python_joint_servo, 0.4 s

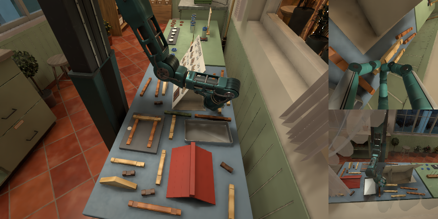R joints 11 19 70 15 -115 -51, 456 61 77, 15 69 -70, 80 33 50, 6, tips 0 -16 151, 2 1 146, -13 8 151. Torso joints 733. Base. Camera 317 -601 666, -14 69 -71, 99 17 -3
arm.servo_j([0.188, 0.331, 1.215, 0.265, -2.013, -0.893])
arm.gripper.move(0.006)
arm.move_thumb(0.000, -0.016, 0.151)
arm.move_index(0.002, 0.001, 0.146)
arm.move_middle(-0.013, 0.008, 0.151)
torso.move(0.733)
base.move(0.000, 0.000, 0.000)

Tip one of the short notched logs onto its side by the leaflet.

arm.servo_j([0.190, 0.334, 1.209, 0.267, -2.011, -0.897])
arm.gripper.move(0.003)
arm.move_thumb(0.000, -0.013, 0.150)
arm.move_index(0.008, 0.005, 0.149)
arm.move_middle(-0.007, 0.005, 0.148)
